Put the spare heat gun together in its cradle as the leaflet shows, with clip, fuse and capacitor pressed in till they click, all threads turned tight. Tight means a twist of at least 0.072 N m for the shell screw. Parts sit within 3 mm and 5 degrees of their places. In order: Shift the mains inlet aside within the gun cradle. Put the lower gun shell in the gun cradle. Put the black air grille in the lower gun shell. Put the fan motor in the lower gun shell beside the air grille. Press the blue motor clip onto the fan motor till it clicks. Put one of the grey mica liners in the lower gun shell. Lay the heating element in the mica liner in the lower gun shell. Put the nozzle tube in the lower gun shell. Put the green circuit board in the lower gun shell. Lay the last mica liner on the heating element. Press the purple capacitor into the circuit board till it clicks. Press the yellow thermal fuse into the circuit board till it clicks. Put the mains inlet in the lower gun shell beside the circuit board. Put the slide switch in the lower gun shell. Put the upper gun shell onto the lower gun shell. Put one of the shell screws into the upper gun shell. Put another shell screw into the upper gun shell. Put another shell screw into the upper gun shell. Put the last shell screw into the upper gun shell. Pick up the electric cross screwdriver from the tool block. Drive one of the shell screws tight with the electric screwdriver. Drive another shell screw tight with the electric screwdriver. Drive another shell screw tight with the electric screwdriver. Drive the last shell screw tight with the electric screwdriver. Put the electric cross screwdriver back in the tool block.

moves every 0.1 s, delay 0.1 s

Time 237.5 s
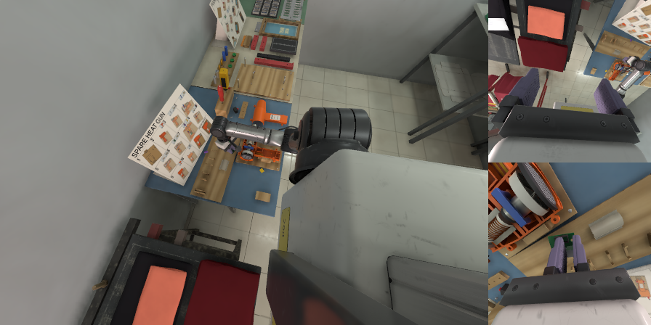C569 R482697344521597486443500418014e552650332 L423551219500600500516500599094e445521141 E420569

R519477499501481490500e506472542
R526483500502474487500e504464547
R531490500501471485500e500460547
R533494500499470485500e495458543
R533494500497469486500e492458538
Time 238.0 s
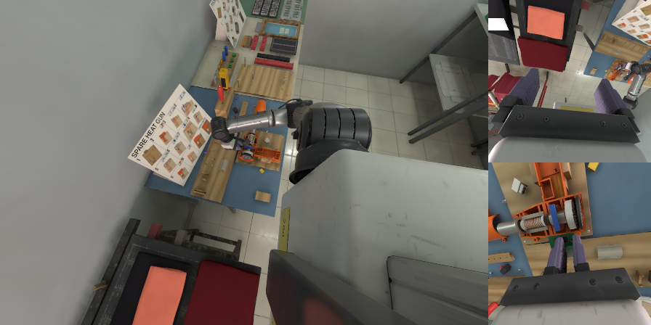C569 R494687344543590502482511402014e554633353 L423551219500600500516500599094e445521141 E420569

R534494500495468487500e491458534
R535496500493468489500e495463526
R534499500491468493500e504470518
R533502498489468496500
R532505498488468500500
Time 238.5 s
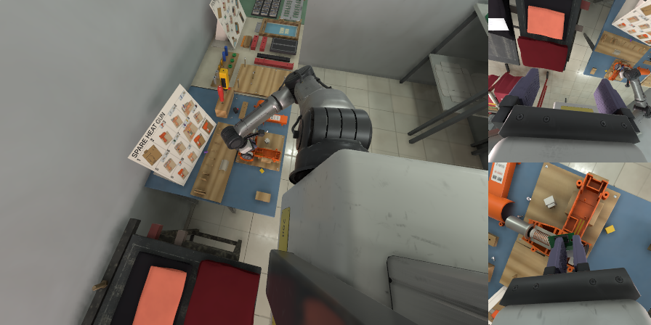C569 R513686344552583523542498409014e552613369 L423551219500600500516500599094e445521141 E420569

R530507498488469504500
R529508498488469507500e515468510
R527508497489469509500
R525508497491470512500
R522508498492472513500
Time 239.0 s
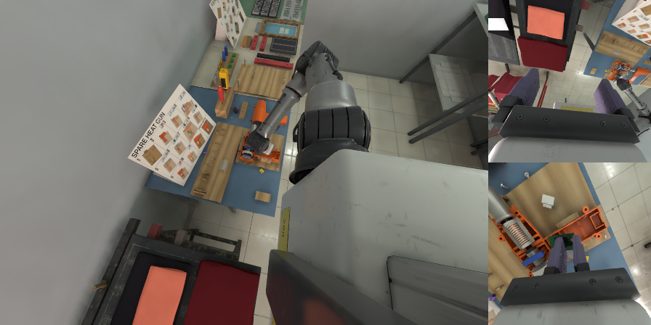C569 R529690343526592529587491451014e559597375 L423551219500600500516500599094e445521141 E420569

R517511498493479510500
R511515498495486506500
R505517498498493503500
R502515499
R500511500
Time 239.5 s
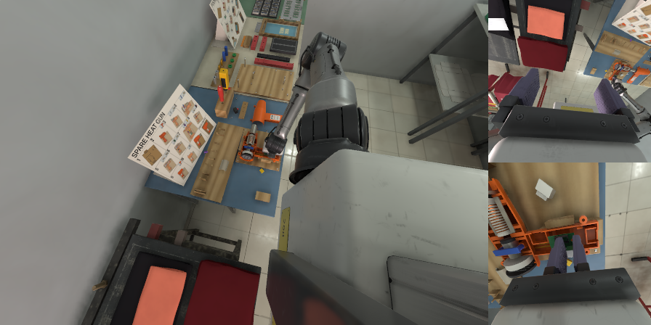C569 R535697342505597525598500479014e562591377 L423551219500600500516500599094e445521141 E420569

R499507501
hold
hold
hold
R501500500501500500500
R501501500502500500500
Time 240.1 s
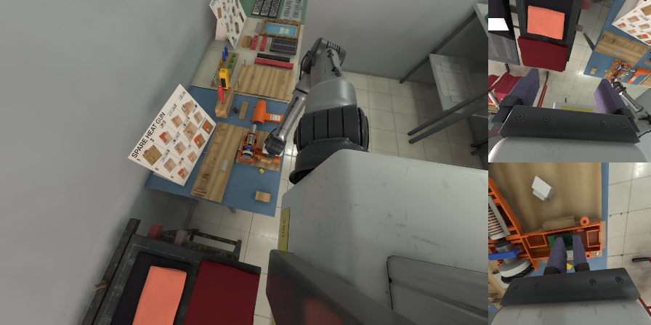C569 R535700342505597525598500478014e563594376 L423551219500600500516500599094e445521141 E420569

R501502500502501500500
R500503500
R499504500501500501500
R500505500
R501504500
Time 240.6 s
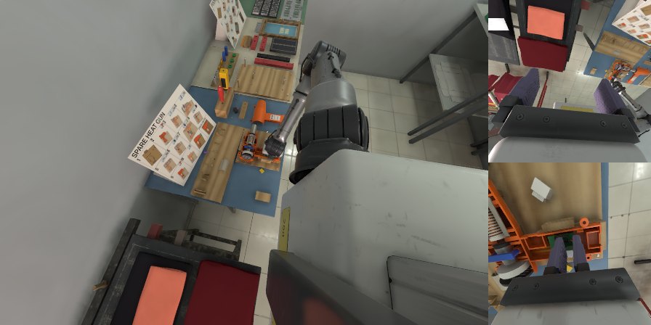C569 R535701342505596527597501478014e564596375 L423551219500600500516500599094e445521141 E420569

R500503501
R500502500
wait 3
R500501500500500500510
R500501500500500500509
hold
hold
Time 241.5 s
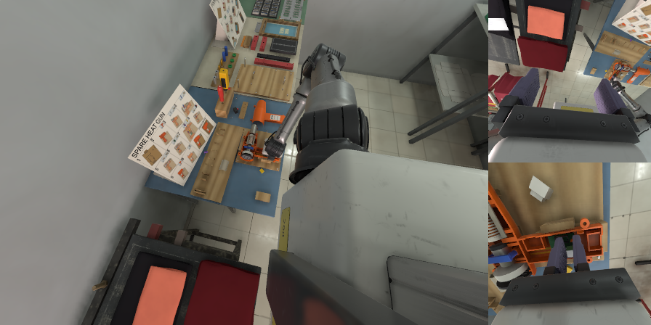C569 R535702342505596528597501478014e564597374 L423551219500600500516500599094e445521141 E420569

hold
R500500500
hold
hold
R500489500
R498477500500500500531
